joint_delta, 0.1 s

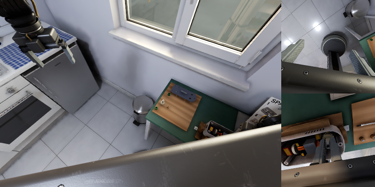R joints 69 100 -123 115 -38 -17 -40, 167 -579 133, 0 0 -100, -70 -72 0, 11. L joints 127 29 -120 100 -74 30 157, 531 252 481, 0 0 -100, 0 -100 0, 110. Torso joints 896. Base. Camera 120 -13 799, 54 -10 -84, -18 -98 0

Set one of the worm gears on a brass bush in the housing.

R499497497497504500500489 B500500500
